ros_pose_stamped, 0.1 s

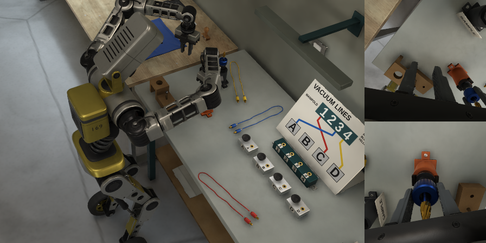R 502 -10 145, 0 0 -100, -97 -24 0, 41. L 502 191 227, 0 0 -100, 50 -87 0, 28. Base. Camera -363 -1154 1530, 36 55 -75, 86 -50 4
right_pose: {position: {x: 0.5024, y: -0.0095, z: 0.1449}, orientation: {x: 0.788, y: -0.616, z: 0.000, w: 0.001}}
right_gripper: {position: 0.0412}
left_pose: {position: {x: 0.5024, y: 0.1906, z: 0.2270}, orientation: {x: -0.966, y: -0.257, z: 0.001, w: 0.001}}
left_gripper: {position: 0.0282}
base: {forward: 0.0000, left: 0.0000, turn_left: 0.000}

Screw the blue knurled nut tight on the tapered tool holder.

right_pose: {position: {x: 0.5024, y: -0.0097, z: 0.1451}, orientation: {x: 0.625, y: -0.780, z: -0.001, w: 0.001}}
right_gripper: {position: 0.0009}
left_pose: {position: {x: 0.5022, y: 0.1905, z: 0.2271}, orientation: {x: -0.966, y: -0.257, z: 0.001, w: 0.001}}
base: {forward: -0.0001, left: 0.0000, turn_left: 0.000}
